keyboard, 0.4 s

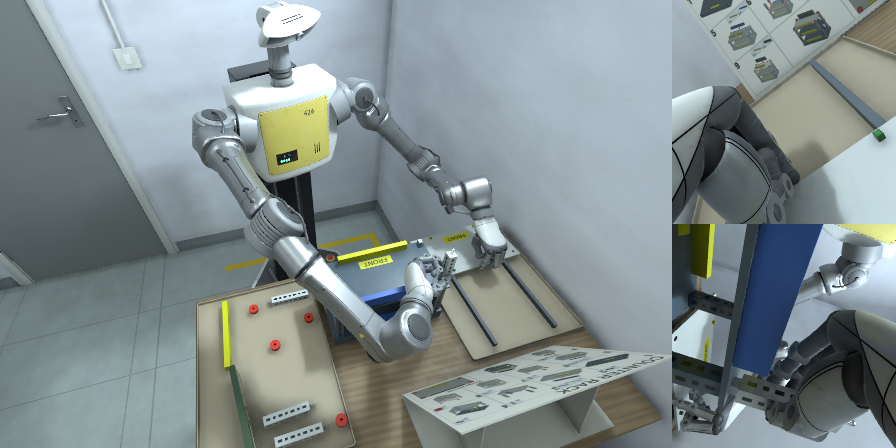R 241 676 502, 85 30 43, -42 -12 90, 15, tips 17 40 134, 28 70 138, 7 72 138, -11 44 71. L 422 840 647, 6 98 -20, -27 21 94, 0, tips 22 -47 87, 19 -50 134, 7 -47 81, -11 -43 72. Base. Camera 871, -2 71 71, 100 2 0

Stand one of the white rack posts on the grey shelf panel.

R> f8 x14
